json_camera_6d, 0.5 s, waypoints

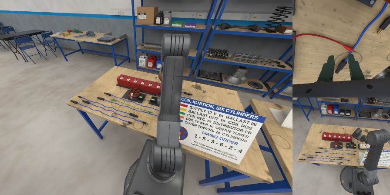R 278 -78 903, 42 53 74, -12 -78 62, 27. Base. Head 22 44. Camera 658, 0 -72 -70
{"arm": {"position": [0.278, -0.078, 0.903], "rotation": [-0.902, 0.344, 0.263, -0.117, -0.778, 0.617], "gripper": 0.027}, "base": [0.000, 0.000, 0.000], "head": [0.377, 0.772]}

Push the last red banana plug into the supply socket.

{"arm": {"position": [0.283, -0.076, 0.922], "rotation": [-0.855, -0.197, 0.481, 0.403, -0.834, 0.376], "gripper": 0.027}, "base": [0.000, 0.000, 0.000], "head": [0.376, 0.772]}
